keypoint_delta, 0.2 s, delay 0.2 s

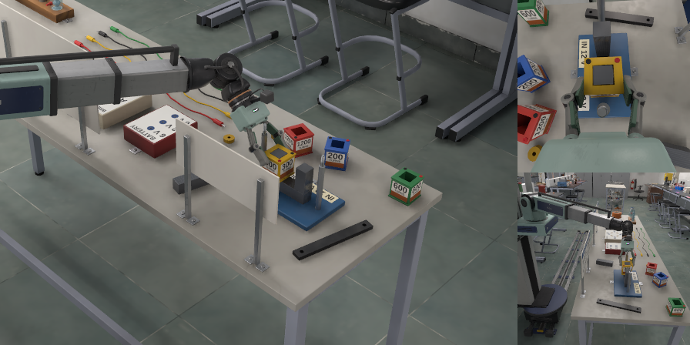R 79 1165 1659, 54 67 -51, -69 0 -73, 57. Base. Camera 1260, 2 59 81, 100 -4 0

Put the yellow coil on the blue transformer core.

R500504500494500493507500507
